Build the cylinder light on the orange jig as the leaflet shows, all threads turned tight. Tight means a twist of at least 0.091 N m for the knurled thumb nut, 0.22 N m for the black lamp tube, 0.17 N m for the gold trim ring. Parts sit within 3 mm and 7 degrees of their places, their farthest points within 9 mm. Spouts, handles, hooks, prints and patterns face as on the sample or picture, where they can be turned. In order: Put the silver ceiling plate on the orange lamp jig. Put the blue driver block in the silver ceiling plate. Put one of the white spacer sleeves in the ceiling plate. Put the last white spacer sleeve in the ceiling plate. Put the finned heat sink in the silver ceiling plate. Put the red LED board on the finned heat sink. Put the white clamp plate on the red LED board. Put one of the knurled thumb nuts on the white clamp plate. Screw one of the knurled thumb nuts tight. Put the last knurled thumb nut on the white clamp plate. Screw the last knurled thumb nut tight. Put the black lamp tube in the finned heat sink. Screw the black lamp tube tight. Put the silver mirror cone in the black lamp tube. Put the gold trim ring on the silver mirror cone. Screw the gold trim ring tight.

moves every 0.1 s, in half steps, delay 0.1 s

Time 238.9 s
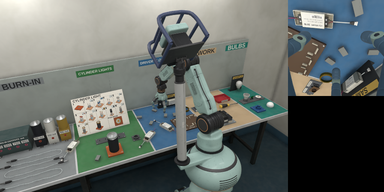C529 R531731615499600502459498591094t500445647i547527646m453528646e565614555

R582524568499452498500
R581526566499452498500
R584528567501450497500
R581528566501450497500
R581532566499450498500
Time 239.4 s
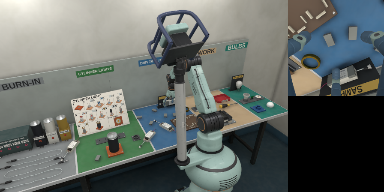C529 R554738633500600501423499563094t500445647i547527646m453528646e573622568

R581534566499450498500
R580538564502452499500
R579542563502452499500
R573544559500454500500
R561544552500460500500
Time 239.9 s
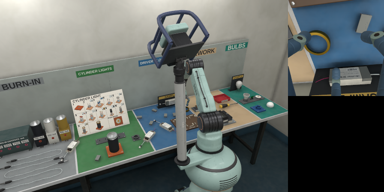C529 R576749651499600500403499522094t500445647i547527646m453528646e582636581

R543540536502468499500
R530534523502476499500
R515520512502486499500
hold
hold
